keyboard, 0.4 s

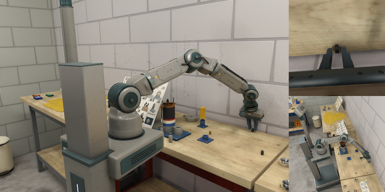R 586 472 1195, 25 94 23, -68 0 73, 22. Base. Camera 500, -1 22 97, 100 3 0

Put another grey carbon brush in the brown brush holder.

> f1 x22
